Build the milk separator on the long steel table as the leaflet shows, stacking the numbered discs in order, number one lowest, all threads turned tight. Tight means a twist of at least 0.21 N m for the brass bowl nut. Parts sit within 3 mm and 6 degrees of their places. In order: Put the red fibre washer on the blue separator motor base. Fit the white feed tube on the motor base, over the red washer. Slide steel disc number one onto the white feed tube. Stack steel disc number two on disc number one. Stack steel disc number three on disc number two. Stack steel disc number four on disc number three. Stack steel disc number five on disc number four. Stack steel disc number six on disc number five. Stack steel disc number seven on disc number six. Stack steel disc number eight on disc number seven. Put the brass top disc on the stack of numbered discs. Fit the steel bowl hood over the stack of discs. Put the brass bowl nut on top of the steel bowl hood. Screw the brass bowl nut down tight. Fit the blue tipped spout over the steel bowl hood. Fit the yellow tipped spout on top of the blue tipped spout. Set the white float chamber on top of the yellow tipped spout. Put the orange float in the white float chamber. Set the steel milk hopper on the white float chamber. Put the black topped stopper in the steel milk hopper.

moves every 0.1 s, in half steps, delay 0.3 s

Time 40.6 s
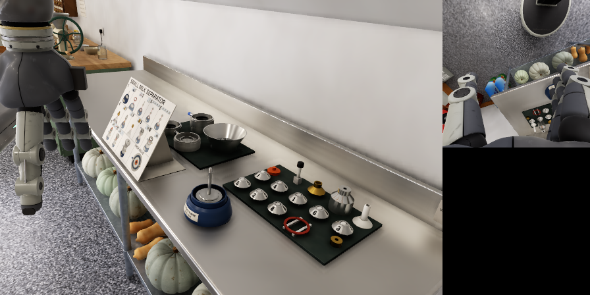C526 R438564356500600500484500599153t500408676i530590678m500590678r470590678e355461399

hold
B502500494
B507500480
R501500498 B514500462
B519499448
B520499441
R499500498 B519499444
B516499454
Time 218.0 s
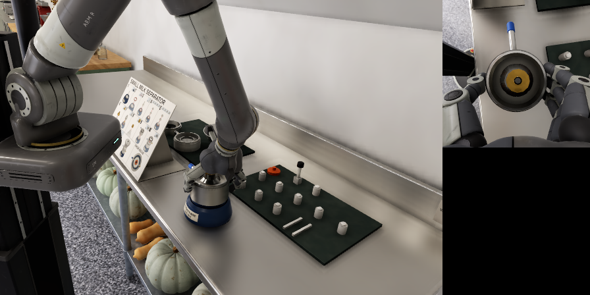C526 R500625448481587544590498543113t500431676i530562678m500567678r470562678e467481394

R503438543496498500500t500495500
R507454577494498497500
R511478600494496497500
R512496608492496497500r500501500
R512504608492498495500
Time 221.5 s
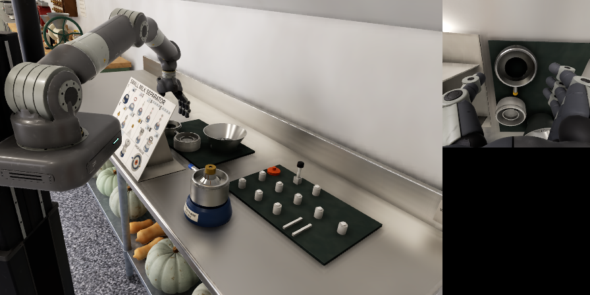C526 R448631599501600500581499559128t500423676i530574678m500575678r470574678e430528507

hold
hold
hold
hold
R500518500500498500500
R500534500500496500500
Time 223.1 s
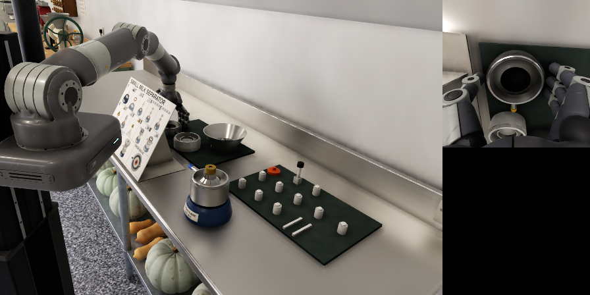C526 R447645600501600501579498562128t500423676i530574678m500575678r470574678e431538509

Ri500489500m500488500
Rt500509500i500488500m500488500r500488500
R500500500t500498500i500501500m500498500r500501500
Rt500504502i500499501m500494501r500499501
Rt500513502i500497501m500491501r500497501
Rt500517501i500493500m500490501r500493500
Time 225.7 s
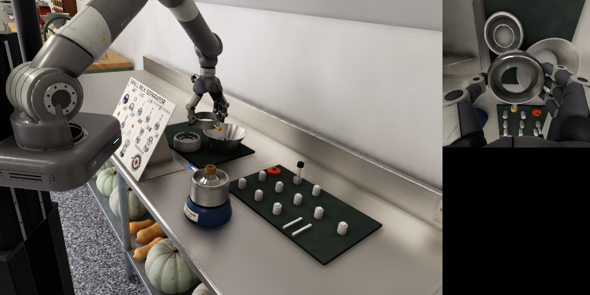C526 R493613548501600501580498560110t500432676i530558678m500566678r470558678e452492476

R529480401498502500500
R521482400
R515482399
R508482396
R502482396500502500500
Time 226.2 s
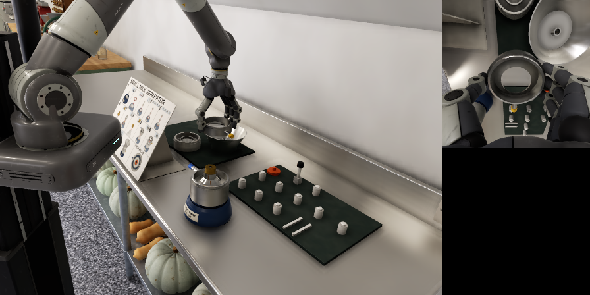C526 R503608522502600502581498559110t500432676i530558678m500566678r470558678e454481460

R498482397
R491482398498502502500
R489482398
R489484398
R490484396
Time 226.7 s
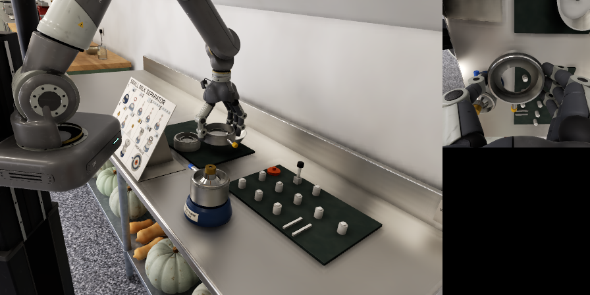C526 R504604493502600502581497558110t500432676i530558678m500566678r470558678e448470443

R490482396498502500500
R489484400
R490492406
R492514425
R494536445500502502500
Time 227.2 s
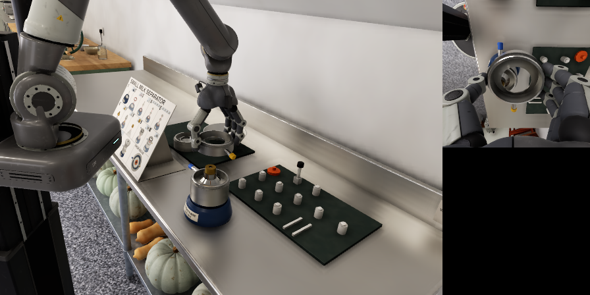C526 R501599464502600502582497557110t500432676i530558678m500566678r470558678e438463429

R497546472
R501544492498500500500
R500532500
R498520500
hold
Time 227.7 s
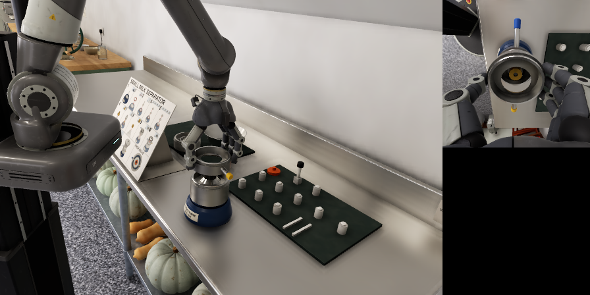C526 R500606449501600502583498556110t500432676i530558678m500566678r470558678e437462425

hold
hold
hold
R500500500
hold
hold
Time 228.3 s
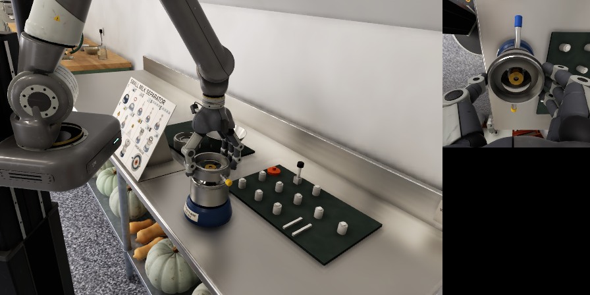C526 R500610449502600501582498557110t500432676i530558678m500566678r470558678e441464426

R500504502
R500508502498498502500
R500518500
R500524500
R500524500
R498518498
R498508498
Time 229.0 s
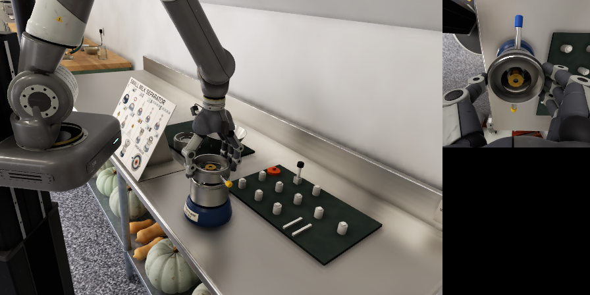C526 R500612449501600500582499557110t500432676i530558678m500566678r470558678e443465427

R500502500
R500500500
hold
Rt500514501i500495501m500487501r500495501
Rt500505500i500498500m500496500r500498500
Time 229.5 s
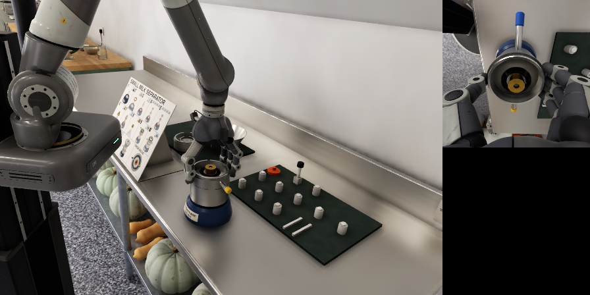C526 R500616449501600500582499557110t500432676i530558678m500566678r470558678e447466428

R500498500t500499500i500501500m500501500r500501500
Rt500498500i500502500m500502500r500502500
R500496500t500497500i500503500m500503500r500503500
R500496500t500496500i500504500m500504500r500504500
R500492500t500489500i500514500m500510501r500515500
R500466502t500493500m500507501
R501438512500498500500t500496500m500503500
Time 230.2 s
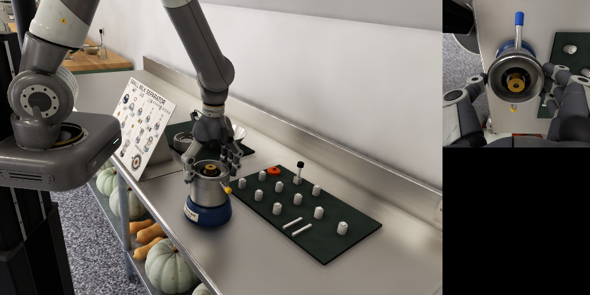C526 R500616449501600500582499557116t500429676i530561678m500569678r470561678e446466428

R505438543500492500500t500501500r500503499
R510460576500486500500
R515486598500484502500
R514506606500482502500
R514514606502482500500
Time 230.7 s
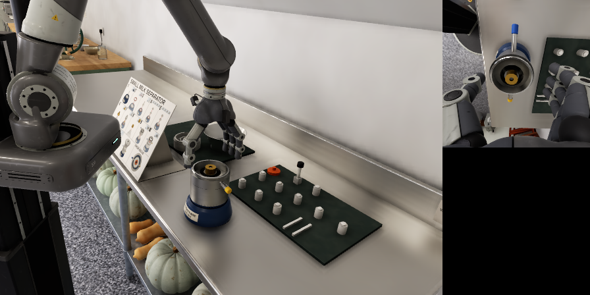C526 R500604455501600500580499561129t500423676i530574679m500575678r470574678e439463426

R512514606502482498500
R508512606502482500500
R502514607502480500500
R496514606502480498500
R488514605502482498500
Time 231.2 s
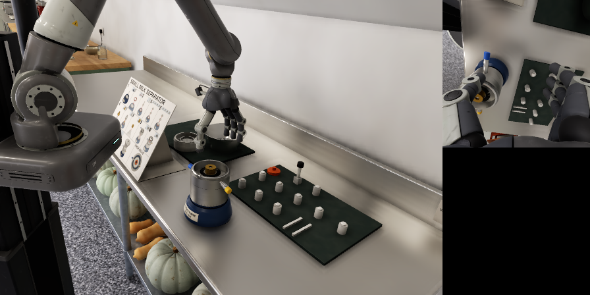C526 R504606485500600500568500573129t500423676i530574679m500575678r470574678e447468437

R478512604502482498500
R470514601500480500500
R463514598500480500500
R455512598502480498500
R447512593502482498500
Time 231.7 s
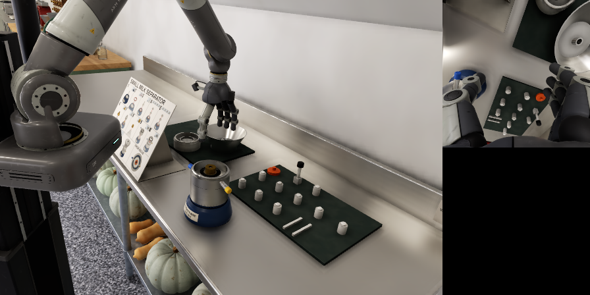C526 R501610514500600501554499584129t500423676i530574679m500575678r470574678e454477451

R442512588502482500500
R442514588502482500500
R440514586502482500500
R440524582502482498500
R445534574502484498500
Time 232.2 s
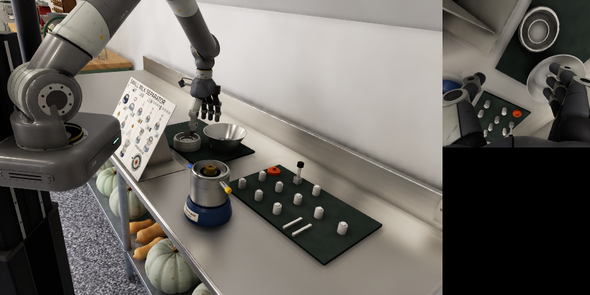C526 R487613540500600501537499593129t500423676i530574679m500575678r470574678e454485466

R459550556502488500500
R476560538502492500500
R488558519
R495548506
R498534500
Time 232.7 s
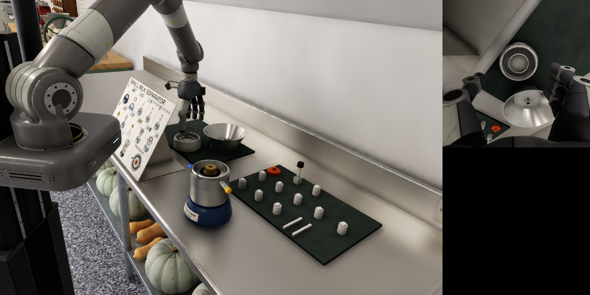C526 R473623560500600501524499597129t500423676i530574679m500575678r470574678e451496480

R500520500
R500508500
R500502500
R500500498
hold
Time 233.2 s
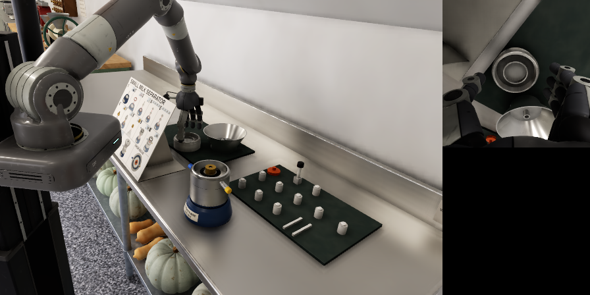C526 R472634562500600502523498597129t500423676i530574679m500575678r470574678e452503485

hold
hold
R500518500
R500536500
R502538498
R502530500500498500500
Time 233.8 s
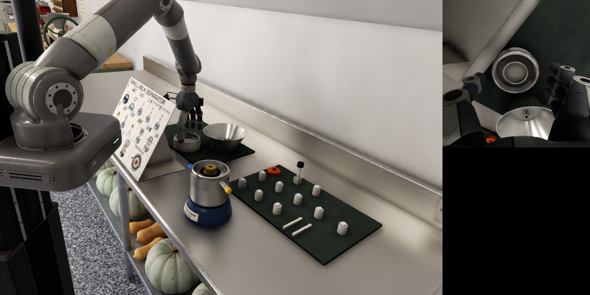C526 R472634561500600502523498597129t500423676i530574679m500575678r470574678e452503485

R500522498
R498518498500500500500
hold
hold
hold
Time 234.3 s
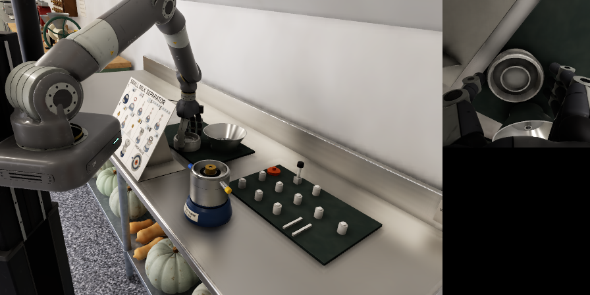C526 R472642561500600502522498597129t500423676i530574679m500575678r470574678e454508488

R500500500
Rt500505500i500497499m500495500r500495500
Rt500513500i500489499m500487500r500487500
Ri500489500m500487500r500487500
Ri500488500m500488500r500489500
Rt500493500i500494500m500499500
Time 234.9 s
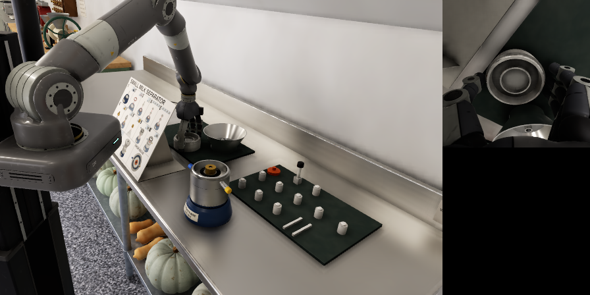C526 R472644562500600502522498597124t500425676i530572678m500573678r470572678e454509488

Ri500495500
Rt500502501i500499501m500497501r500498501
Rt500513501i500494501m500491501r500493501
Rt500520501i500492500m500488501r500491500
Rr500492499
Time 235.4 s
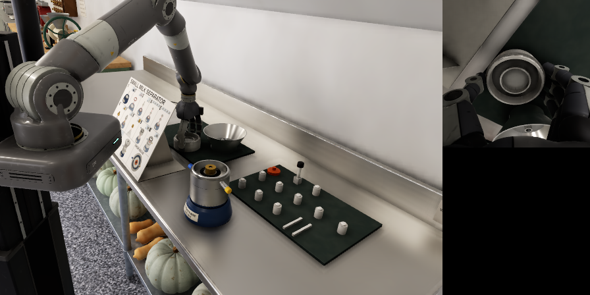C526 R472643562500600502522498597116t500426676i530559678m500565678r470559678e454509488

R500494500i500492499m500487500r500492499
R500466500
R500432500i500492500
R498406498t500516500i500493500r500493500
R498394498
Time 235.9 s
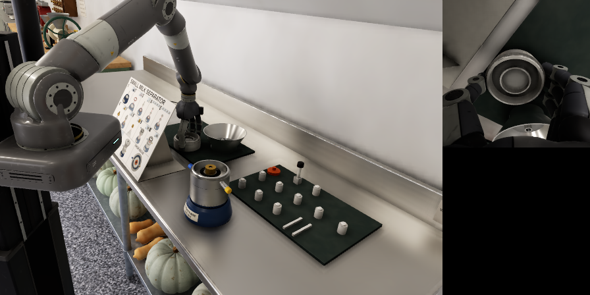C526 R472642561500600501522499597109t500431676i530557678m500563678r470556678e454509488

R502390500
R502390498
R503390492
R506392485
R516402468
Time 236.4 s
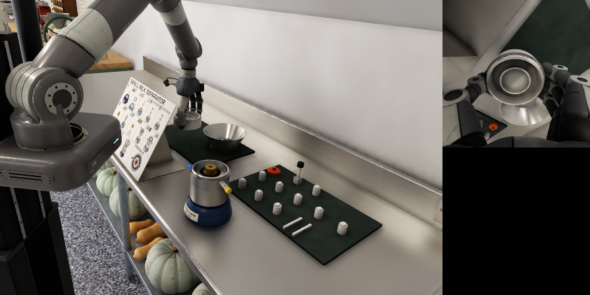C526 R472616561500600502522498597109t500431676i530557678m500563678r470555678e450495480

R526414449
R534436427
R540458412
R543484404
R545502402
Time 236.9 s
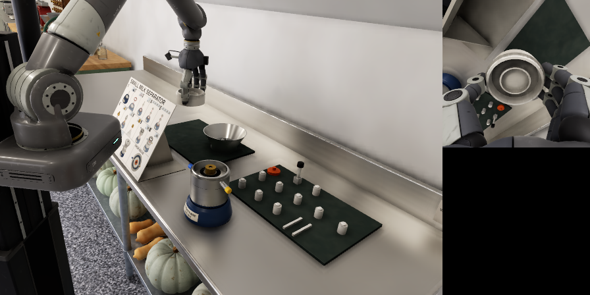C526 R476589553501600502522498597109t500431676i530557678m500563678r470555678e446481468

R543512400
R541514400e491476455
R536514399
R532514397
R528514396
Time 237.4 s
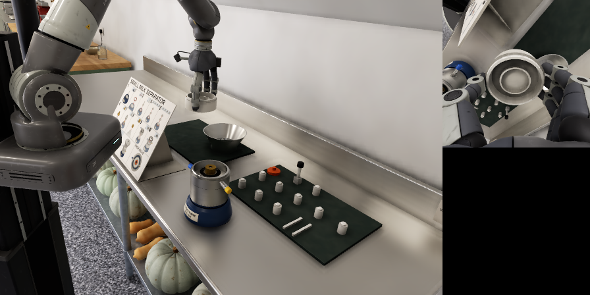C526 R488587526500600502522498597109t500431676i530557678m500563678r470555678e445471451

R524514394
R520516394
R516516393
R510514394
R506514394
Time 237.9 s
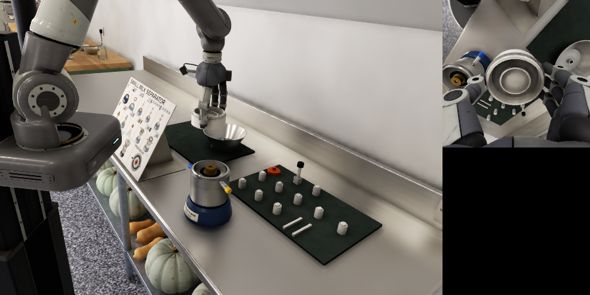C526 R496591500500600502522498597109t500431676i530557678m500563678r470555678e441466438

R506514394
R506514396
R504512408
R505512420
R503514438
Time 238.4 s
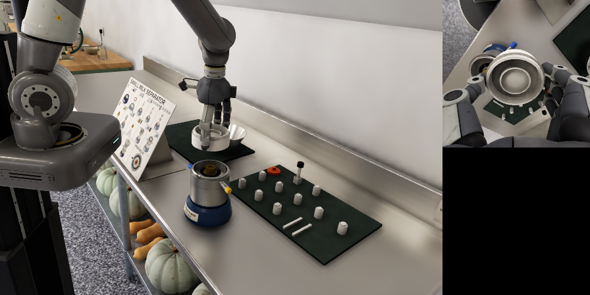C526 R499596468500600502522498597109t500431676i530557678m500563678r470555678e436462428

R501516456
R501516476
R501516492
hold
R500502500
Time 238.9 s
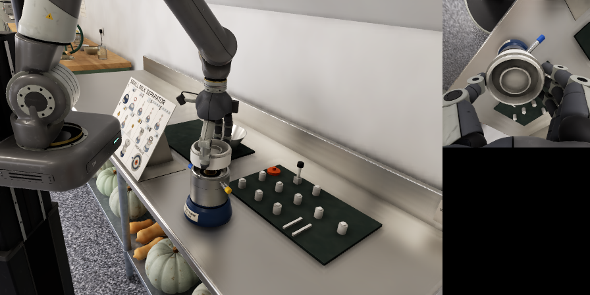C526 R500600450500600502522498597109t500431676i530557678m500563678r470555678e434461422

hold
hold
hold
hold
hold
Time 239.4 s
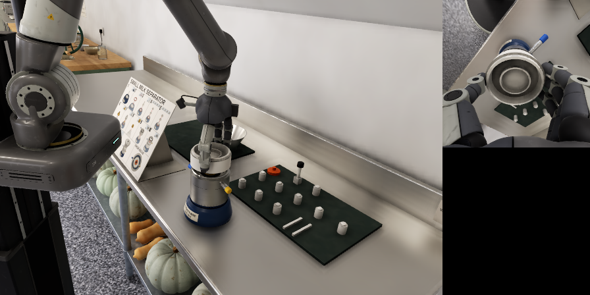C526 R500602449500600501522498597109t500431676i530557678m500563678r470555678e436461423

R500502500
R502508500
R502518500
R500524500
R500522500
R500516500
R498508500
hold
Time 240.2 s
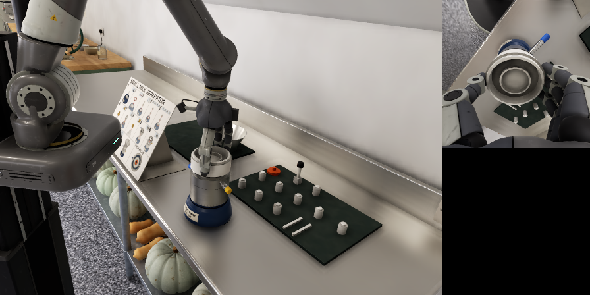C526 R500606449500600501522499597109t500431676i530557678m500563678r470555678e439462423

hold
R500500500
Rt500513501i500495500m500491500r500495500
Rt500504501i500498500m500497500r500498500
R500498500t500499500i500501500m500501500r500501500
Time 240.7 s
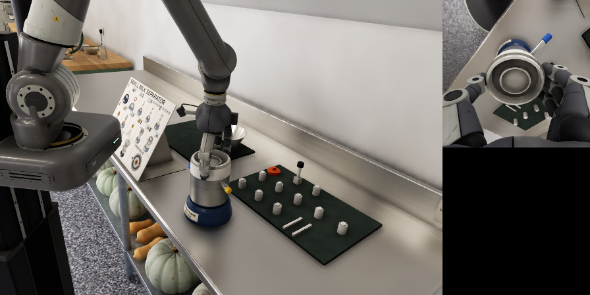C526 R500608449500600501522498597109t500431676i530557678m500563678r470555678e441463424

R500496500t500498500i500502500m500502500r500502500
R500496500t500497500i500503500m500503500r500503500
R500496500t500496500i500504500m500504500r500504500
R500494500t500491500i500514500m500511500r500516500
R500482500t500494500i500514500m500509500r500516500
R500472498t500497500m500505500
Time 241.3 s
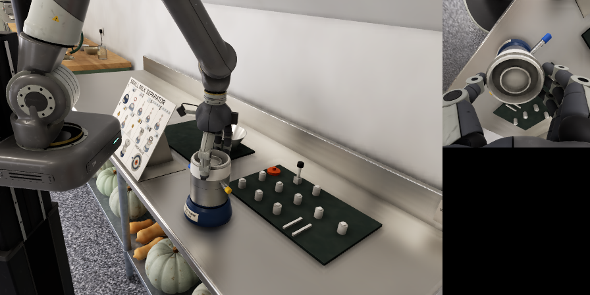C526 R500607450500600501522499597115t500428676i530560678m500566678r470558678e441463424

R498470498t500501500
R500476500
R502486500
hold
hold
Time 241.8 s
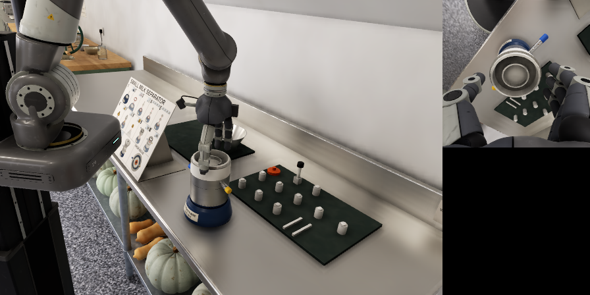C526 R500602449500600502522498597129t500423676i530574678m500574678r470574678e436461423

hold
Rt500499500i500504500m500501500r500503500
Rt500495501i500516497m500505501r500515497
Rt500489501i500534490m500511501r500534490
Rt500489501i500536487m500513500r500537487
Rt500490500i500533482m500510500r500534482
Rt500493499i500520487r500520487
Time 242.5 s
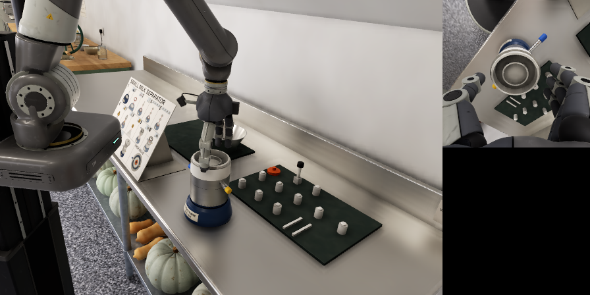C526 R500600449500600501522498597129t500423676i530576678m500575678r470576678e435461422

Rm500502500r500511491
Ri500505496
hold
R502482502t500509500m500492500
R508452505t500513500m500488500
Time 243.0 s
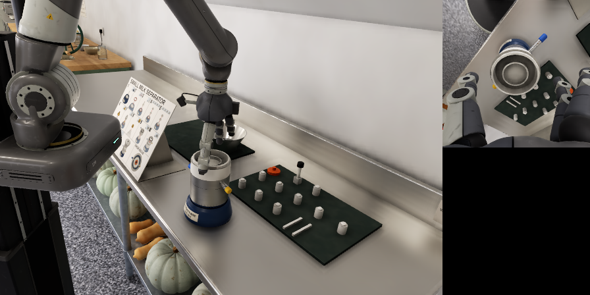C526 R500600449500600501522498597153t500408676i530623658m500591678r470623658e435461422

R526448517t500512500m500489499
R554470536t500509499m500490499
R579500549t500508500m500490500
R586524554t500507500m500488500
R582536556t500506500m500488500
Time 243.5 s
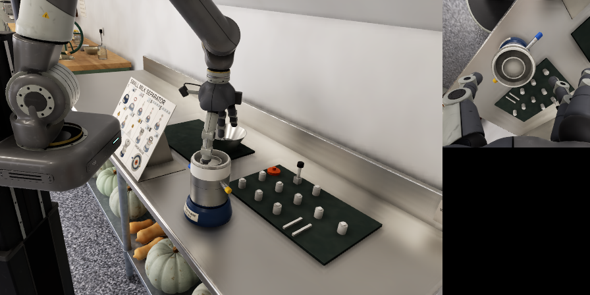C526 R501594450501600502522498597141t500417676i530625657m500581679r470625657e432460422

R580538557t500507500m500489500
R578540561t500507500m500488500
R575542565t500508500m500488500e569552544
R571540568t500508500m500488500
R564540574t500509500m500488496
